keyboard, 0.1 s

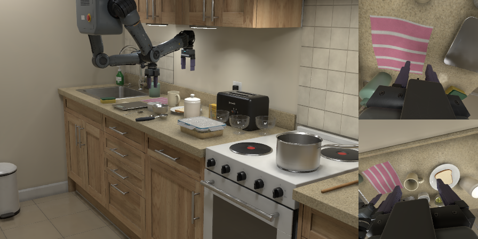R 58 353 2966, 0 100 0, 55 0 -84, 94. L -182 497 3098, 0 100 0, -75 0 -66, 42. Base. Camera 1519, 0 23 97, 100 0 0

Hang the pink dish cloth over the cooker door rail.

L> f7
